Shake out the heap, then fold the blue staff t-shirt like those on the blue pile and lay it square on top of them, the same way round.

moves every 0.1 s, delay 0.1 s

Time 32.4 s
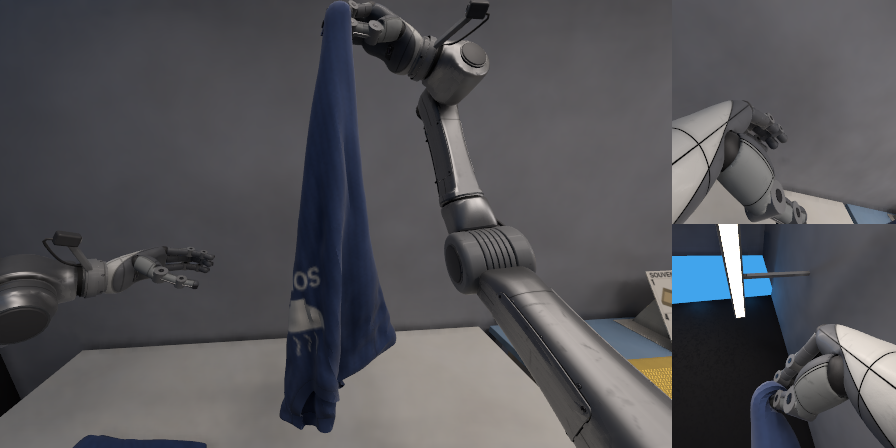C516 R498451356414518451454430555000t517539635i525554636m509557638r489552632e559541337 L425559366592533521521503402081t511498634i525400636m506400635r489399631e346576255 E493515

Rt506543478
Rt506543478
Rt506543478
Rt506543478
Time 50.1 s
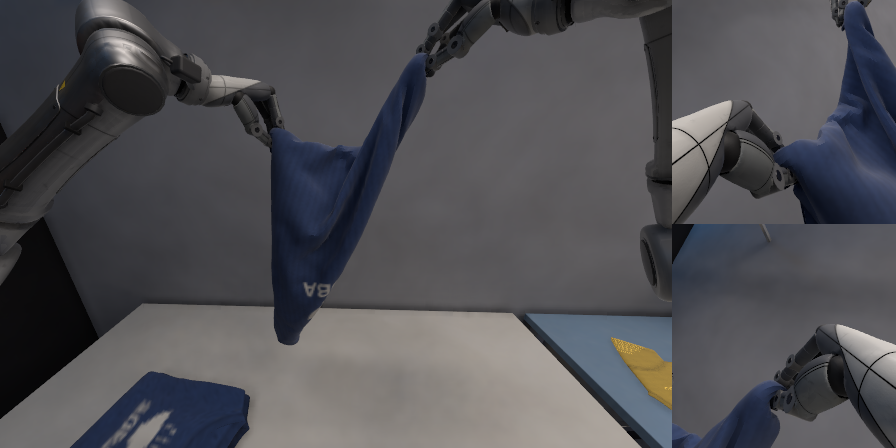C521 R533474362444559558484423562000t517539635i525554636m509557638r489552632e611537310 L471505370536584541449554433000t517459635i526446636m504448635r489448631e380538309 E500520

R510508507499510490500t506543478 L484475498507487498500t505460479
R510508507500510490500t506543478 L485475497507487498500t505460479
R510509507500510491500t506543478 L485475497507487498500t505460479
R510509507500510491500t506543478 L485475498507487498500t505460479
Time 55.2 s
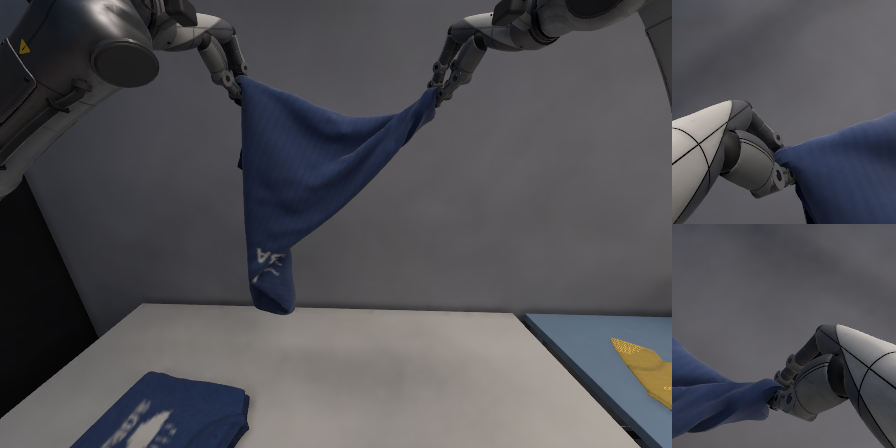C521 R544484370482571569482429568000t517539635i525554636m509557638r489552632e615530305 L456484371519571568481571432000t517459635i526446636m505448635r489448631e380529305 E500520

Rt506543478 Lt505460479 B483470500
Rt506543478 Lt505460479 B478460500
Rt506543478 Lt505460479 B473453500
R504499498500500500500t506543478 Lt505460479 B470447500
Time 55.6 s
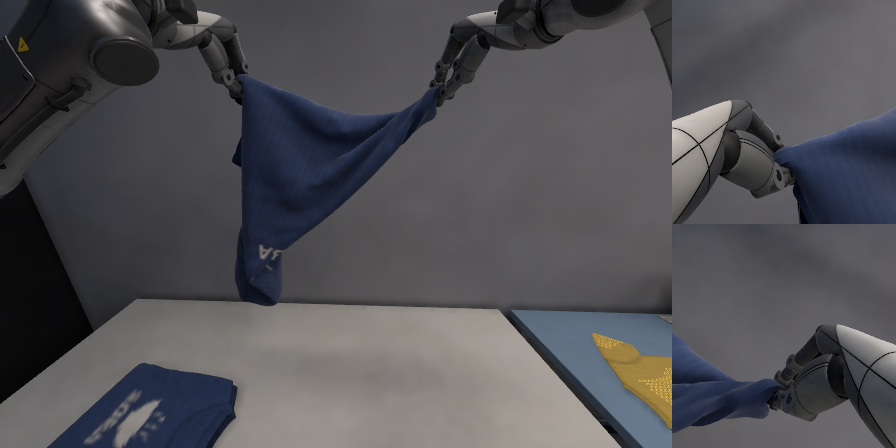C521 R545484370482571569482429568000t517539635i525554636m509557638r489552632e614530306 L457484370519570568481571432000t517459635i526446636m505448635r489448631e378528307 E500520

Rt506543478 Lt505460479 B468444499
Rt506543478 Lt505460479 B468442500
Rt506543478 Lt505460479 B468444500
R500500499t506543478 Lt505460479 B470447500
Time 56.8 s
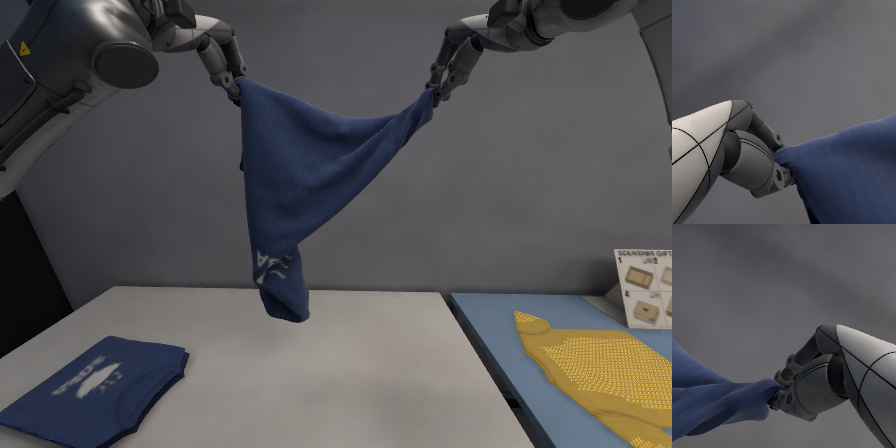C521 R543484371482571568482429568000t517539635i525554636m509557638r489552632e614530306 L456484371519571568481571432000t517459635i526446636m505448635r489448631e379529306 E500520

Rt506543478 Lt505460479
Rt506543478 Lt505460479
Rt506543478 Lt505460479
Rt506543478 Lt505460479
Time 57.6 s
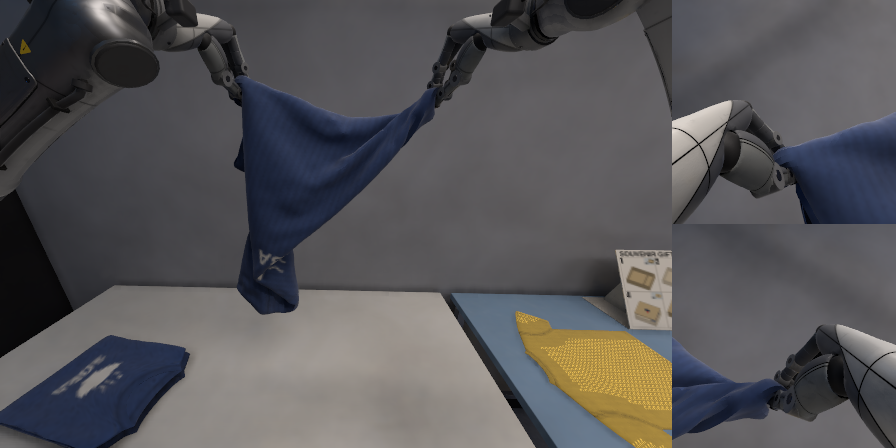C521 R544484371482571568482429568000t517539635i525554636m509557638r489552632e615530305 L456484371519571568481571432000t517459635i526446636m505448635r489448631e380529305 E500520

Rt506543478 Lt505460479
Rt506543478 Lt505460479
Rt506543478 Lt505460479
Rt506543478 Lt505460479
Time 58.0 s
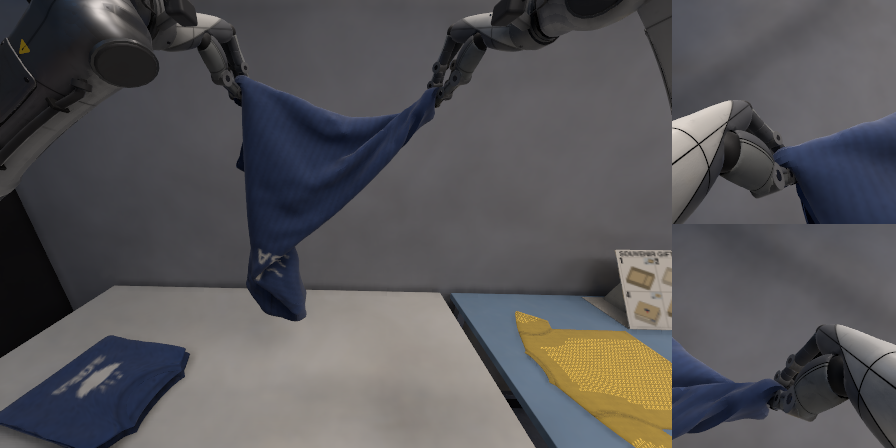C521 R544484371482571568482429568000t517539635i525554636m509557638r489552632e614530305 L456484371519570568481571432000t517459635i526446636m505448635r489448631e380529306 E500520

Rt506543478 Lt505460479
R502478499503502501500t506543478 L497479499503498499500t505460479
R507442501507504502500t506543478 L492442502507495498500t505460479
R508470506500505500500t506543478 L491469507500495500500t505460479
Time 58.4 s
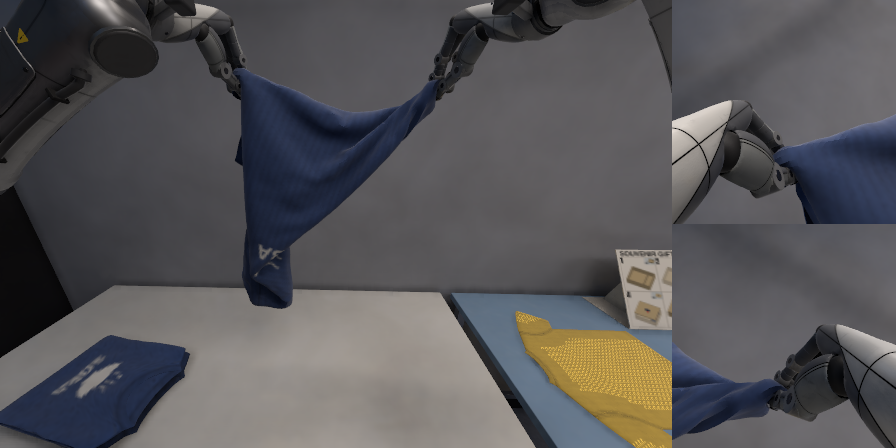C521 R545477371483569571484427567000t517539635i525554636m509557638r489552632e614528305 L455478371518568571483573434000t517459635i526446636m505448635r489448631e380527305 E500520

R504561515484503496500t506543478e504523507 L496561516483497504500t505460479e494518504
R501565514t506543478 L499566515486499503500t505461479
R500466500508500501500t506543478 L498466500508500498500t505460479
R500441488512500503500t506543477 L499440487512500497500t505460479
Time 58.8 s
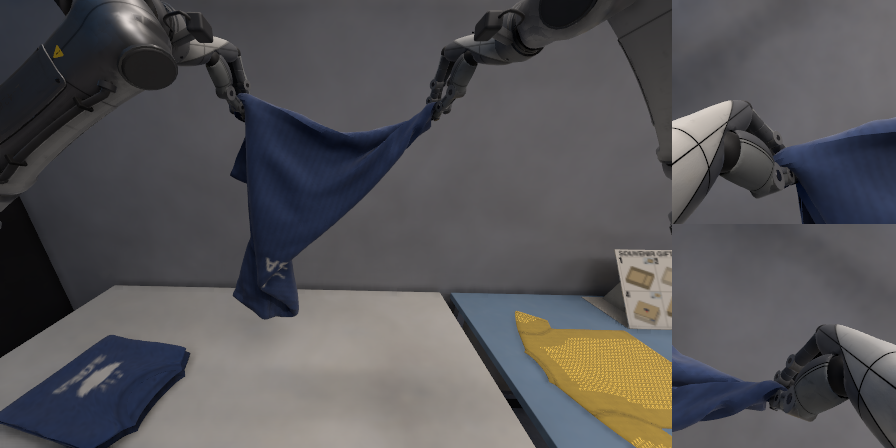C522 R547487376487576563485436575000t517539635i525554636m509557638r489552632e613529306 L454487377514576563484565426000t517459635i526446636m505448635r489448631e381528306 E500520

R500531492493500498500t506543477e505517504 L500530492492500502500t505461479e494512501
R500554501489500497500t506543478 L500553501489500503500t505461479
R500466500507500502500t506543478 L499466500508500498500t505461479
R500445495t506543478 L500445495511500497500t505461479
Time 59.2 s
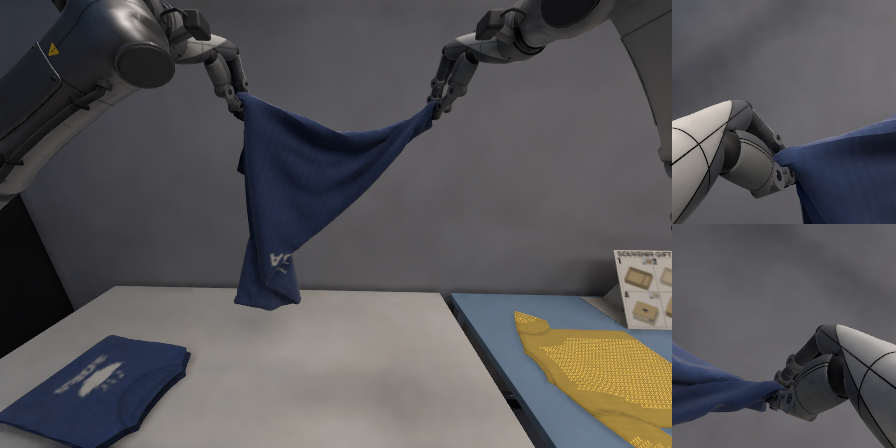C521 R547486376487576564484435574000t517539635i525554636m509557638r489552632e613529307 L453486376514576564483565426000t517459634i526446636m505448635r489448631e381528307 E500520

R500535499492500498500t506543477e505517504 L500534499492500502500t505461479e494512501
R500586504483500496500t506543478e514541507 L500584503483500504500t505461479
R499549498492500498500t506543478 L499548498492500501500t505461479
R500499483502500500500t506543478 L500498483502500499500t505461479
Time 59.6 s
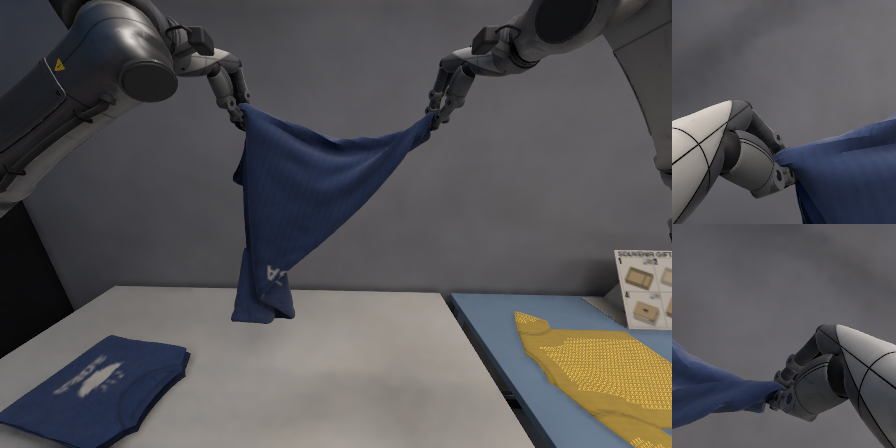C521 R547496376488579559484439578000t517539635i525554636m509557638r489552632e614531307 L453496376513580559483561422000t517459634i526446636m505448635r489448631e380530307 E500520

R500476470507500501500t506543478 L500476469507500499500t505461479
R501478471506500501500t506543477 L500477471506500499500t505461479
R500489485t506543477 L500488485503500499500t505461479
Rt506543478 Lt505461479
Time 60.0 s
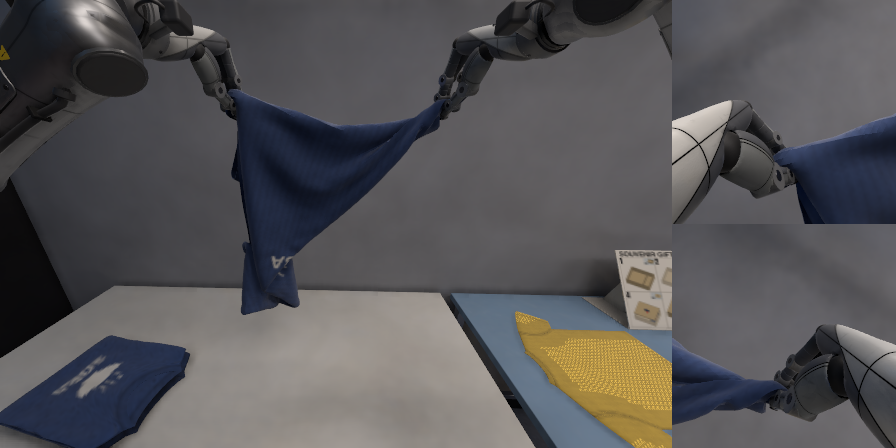C521 R547488366487574566485433573000t517539635i525554636m509557638r489552632e617530304 L453488367514574566484567428000t517459634i526446636m505448635r489448631e377529305 E500520

Rt506543478 Lt505461479
Rt506543478 Lt505461479
R500498497t506543477 Lt505461479
R500496493t506543477 Lt505461479
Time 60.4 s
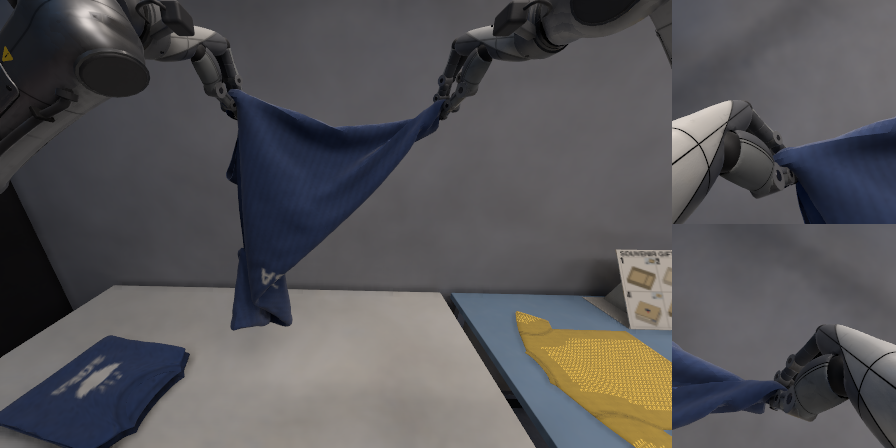C522 R547489367487575565485434573000t517539635i525554636m509557638r489552632e617530302 L453489368515575565484567427000t517459634i526446636m505448635r489448631e378529303 E500520

R501496493t506543478 L500496494t505461479
R501497495t506543478 L500497496t505461479
Rt506543478 L500499498t505461479
R500499499t506543477 Lt505461479
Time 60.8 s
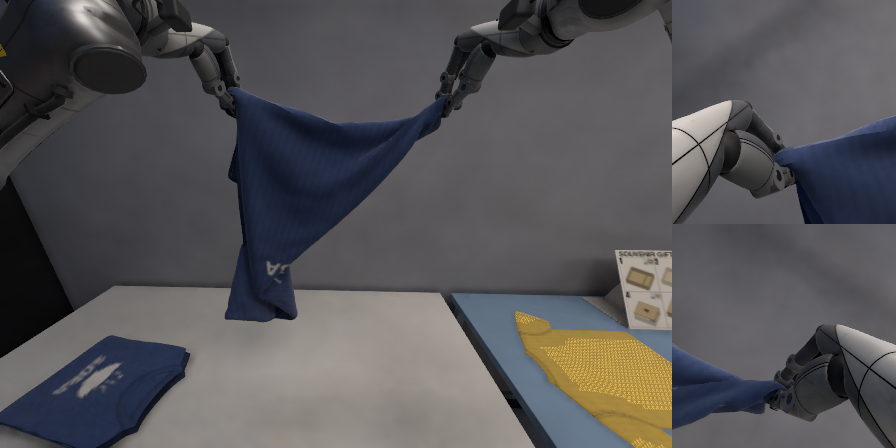C521 R547488366487575565485433573000t517539635i525554636m509557638r489552632e617529303 L453488367515574565484567427000t517459634i526446636m505448635r489448631e378529304 E500520

Rt506543477 L500499498t505461479
Rt506543478 Lt505461479
R500499497t506543478 Lt505461479
Rt506543478 Lt505461479
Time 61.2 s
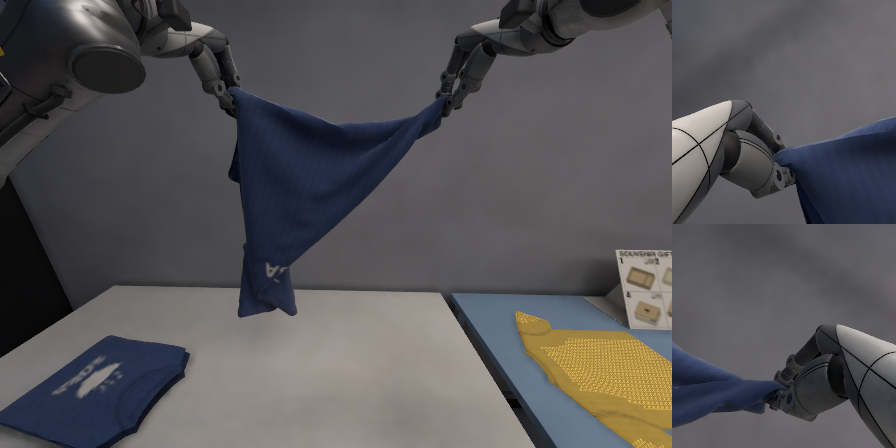C521 R547488366487575565485433573000t517539635i525554636m509557638r489552632e617529303 L454488367515574565484567427000t517459634i526446636m505448635r489448631e378528304 E500520

Rt506543477 Lt505461479
Rt506543477 Lt505461479
R500506493t506543478 L500505493t505461479
R499520481499500500500t506543478 L500519481498500501500t505461479
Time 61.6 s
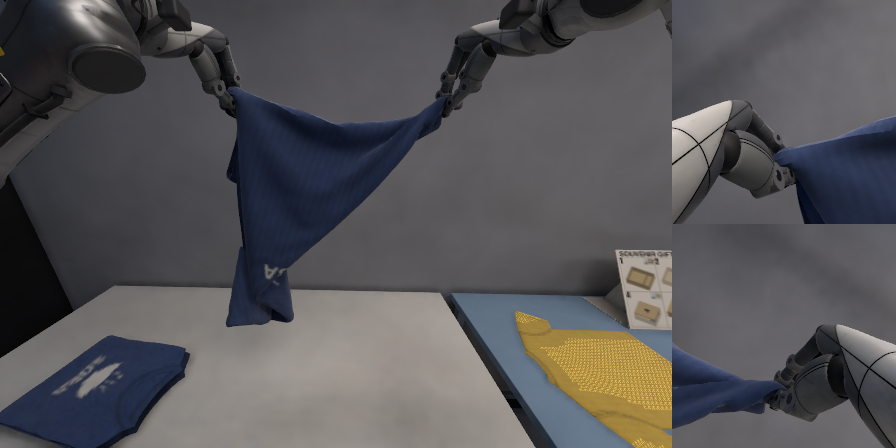C521 R547488366487575565485433573000t517539635i525554636m509557638r489552632e617529303 L454489367515574565484567427000t517459634i526446636m505448635r489448631e378528304 E500520

R499530471498500500500t506543478 L499530471497500501500t505461479
R500534468497500499500t506543477e515517492 L499534467497500501500t505461479
R500535468496500499500t506543477e514516492 L499534467497500501500t505461479
R499536469496500499500t506543478 L500534469496500501500t505461479
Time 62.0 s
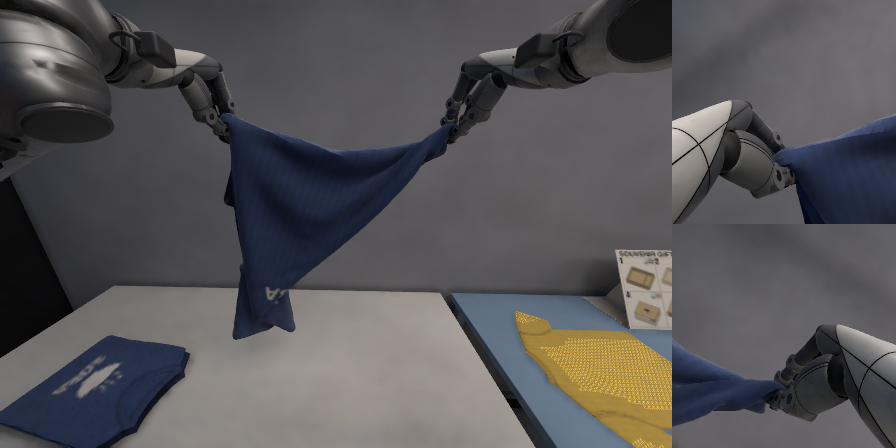C521 R547501355487576564485435575000t517539635i525554636m509557638r489552632e623534299 L453501355514576563483565426000t517459634i526446636m505448635r489448631e372532300 E500520

R499530505499499500500t506543478 L500529506498500500500t505461479
R499517579505499502500t506543478 L500517580505500498500t505461479e512534525
R500510639510500503500t506543477 L500511639510500497500t505461479e531544544
R501512657512500503500t506543477 L499513656512500498500t505461479e543541548
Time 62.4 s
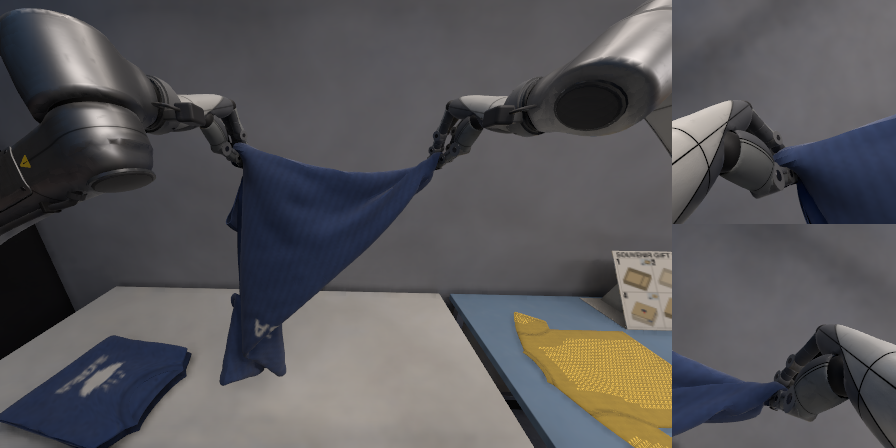C521 R546510364486575565485434573000t517539635i525554636m509557638r489552632e625543303 L454510365515575564484566427000t517459634i526446636m505448635r489448631e370541304 E500520

R501513638512500502500t506543478 L498515638512500498500t505461479e547536543
R500522582508501501500t506543478 L498522582t505461479e531530526
R500537523502501500500t506543478 L499537523503499500500t505461479
R500566471495501498500t506543478 L499566470495499502500t505461479
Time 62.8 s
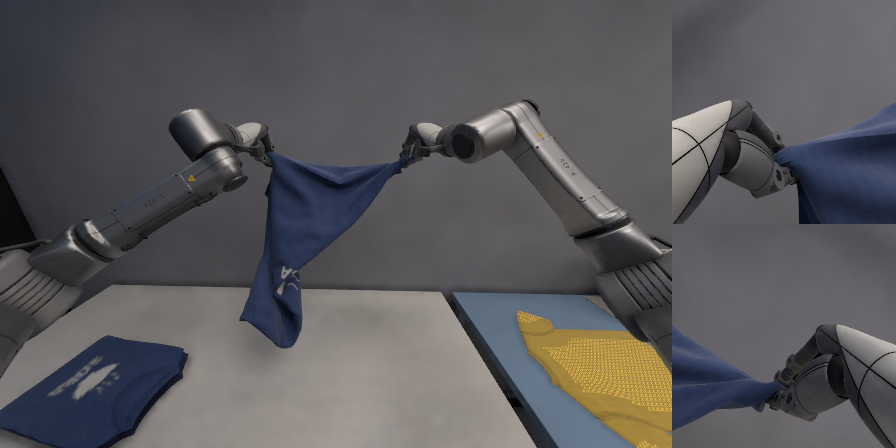C522 R547520417484568572486426566000t517539635i525554636m509557638r489552632e609553312 L454520417516568572485574434000t517459634i526446636m505448635r489448632e386553314 E500520

R500596441488501497500t506543478e535547473 L500596441487500503500t505461479e468549475
R499615432483500496500t506543478e536551466 L500615432483500503500t505461479e464549467
R499619432481500496500t506543477e532547463 L500620432481500504500t505461479e467545464
R499620432480500496500t506543478e527543463 L500620431480500504500t505461479e475545464
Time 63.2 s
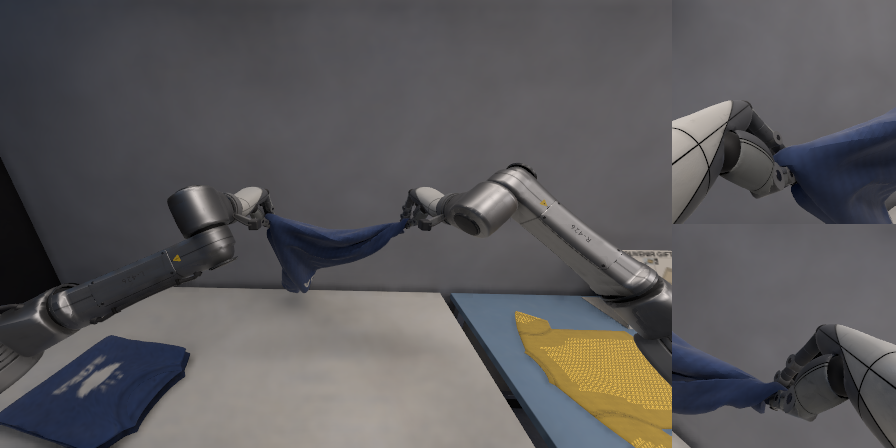C521 R546561396488579560484439577000t517539635i525554636m509557638r489552632e622571305 L453561396513579560483561423000t517459634i526446636m505448635r489448632e374572308 E500520

R499619429480500496500t506543478e522542462 L501618429480500504500t505461479e481547464
R499617428480500496500t506543478e516543463 L501617428480500504500t505461479e487549464
R499618428480500496500t506543478e511544463 L500618427480500505500t505461479e491551461
R499618429480500496500t506543478e506546462 L500619428480500505500t505461479e496552458
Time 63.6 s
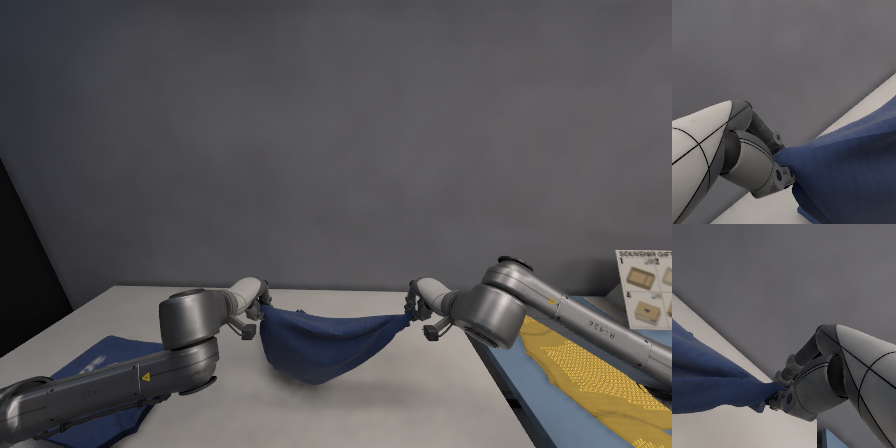C521 R546611365492592538482462591000t517539635i525554636m509557638r489552632e632590288 L453611366508593537480538410000t517459634i526446636m505448635r489448632e365593291 E500520

R499613432481499496500t506543478e501545462 L501614431481500504500t505461479e500549457
R499583444486499497500t506543478 L501585444485500503500t505461479e501536466
R500550459491500497500t506543478 L500552459490500502500t505461479e501522477
R500533467493500498500t506543478 L500535467493500502500t505461479e501514483
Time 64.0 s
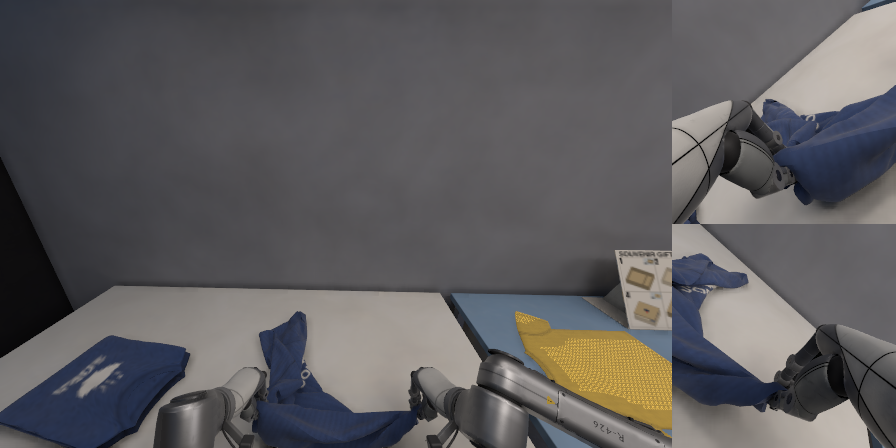C521 R546652339496599516480483596000t517539635i525554636m509557638r489552632e634608272 L453652340503599516479516404000t517459634i526446636m505448635r489448632e364613274 E500520

R499529471493500499500t506543478 L500531470494500502500t505461479
R500518481495500499500t506543478 L500518481496501501500t505461479
R500506493t506543478 L500506493t505461479
Rt506543478 L500500499499500500500t505461479
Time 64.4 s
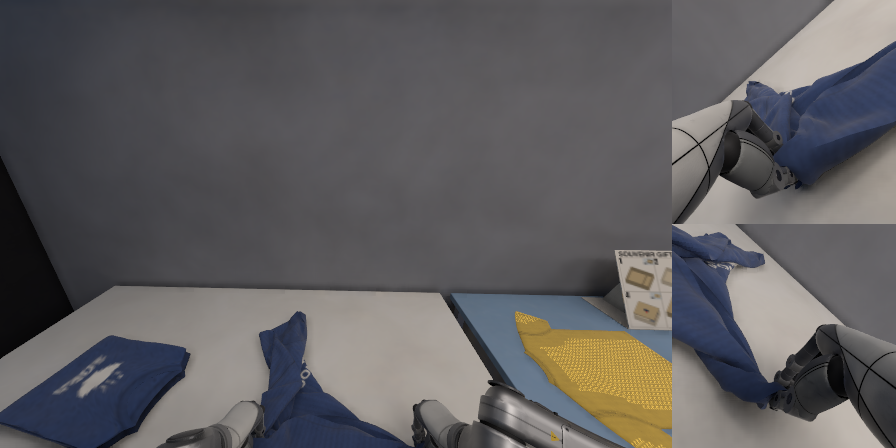C521 R546662330498600509480491597000t517539635i525554636m509557638r489552632e634612267 L453662330502600509478509403000t517459634i527446636m505448635r489448632e364618267 E500520

Rt506543478 Lt505461479
R500499499t506543478 L500499499t505461479
Rt506543478 Lt505461479
Rt506543478 Lt505461479
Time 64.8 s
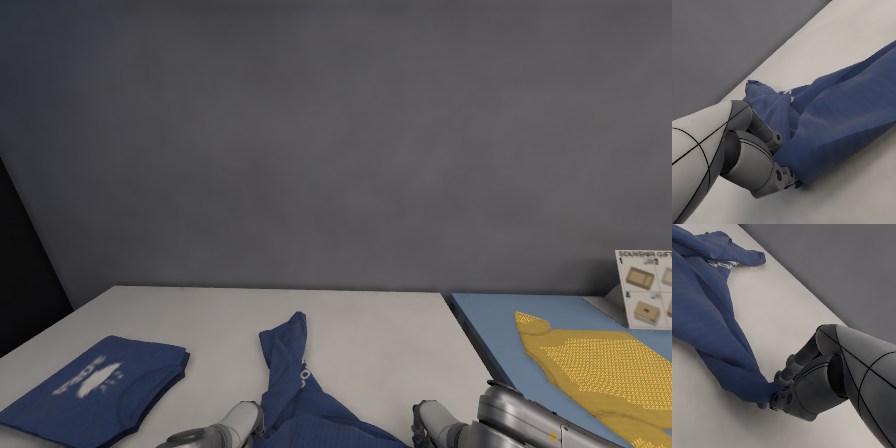C521 R546663329498600509480491598000t517539635i525554636m509557638r489552632e633612266 L453662329502600509479509403000t517459634i527446636m505448635r489448632e364618267 E500520

R500500500t506543478 L500500500t505461479
R500501502t506543478 L500501502t505461479
R500501502t506543478 L500501503t505461479
R500500501t506543478 Lt505461479
Rt506543478 Lt505461479
